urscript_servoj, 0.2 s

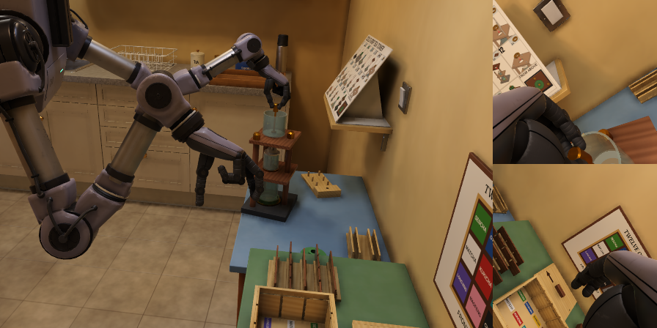R joints 12 16 139 -2 -109 -1, 431 -366 415, 7 -30 -95, 100 -4 8, 90, tips 15 -5 124, 25 99 125, 5 99 125, -11 40 66, -27 38 59. L joints 53 5 68 12 -85 -13, 713 296 399, 0 1 -100, -98 22 0, 9, tips 15 -36 123, 22 -60 125, 5 -60 124, -11 -40 59, -27 -38 54. Torso joints 630. Base. Camera 300 -1056 792, 21 89 -40, 98 -21 5
servoj([0.2011, 0.2747, 2.4189, -0.0298, -1.8978, -0.0190]) # right
rq_move(17) # right
set_thumb([0.015, -0.005, 0.124]) # right
set_index([0.025, 0.099, 0.125]) # right
set_middle([0.005, 0.099, 0.125]) # right
set_ring([-0.011, 0.040, 0.066]) # right
set_little([-0.027, 0.038, 0.059]) # right
servoj([0.9239, 0.0937, 1.1801, 0.2132, -1.4766, -0.2331]) # left
rq_move(232) # left
set_thumb([0.015, -0.036, 0.123]) # left
set_index([0.022, -0.060, 0.125]) # left
set_middle([0.005, -0.060, 0.124]) # left
set_ring([-0.011, -0.040, 0.059]) # left
set_little([-0.027, -0.038, 0.054]) # left
set_torso([0.630])
set_base([0.000, 0.000, 0.0000])

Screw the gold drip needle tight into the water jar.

servoj([0.2005, 0.2783, 2.4198, -0.0281, -1.8985, -0.0174]) # right
set_thumb([0.015, -0.005, 0.125]) # right
servoj([1.0353, 0.1691, 0.9862, 0.5290, -1.5411, -0.6834]) # left
rq_move(255) # left
set_thumb([0.019, -0.063, 0.111]) # left
set_index([0.021, -0.044, 0.119]) # left
set_middle([0.005, -0.047, 0.118]) # left
set_ring([-0.011, -0.041, 0.058]) # left
set_little([-0.027, -0.039, 0.052]) # left
set_base([0.000, 0.000, -0.0002])
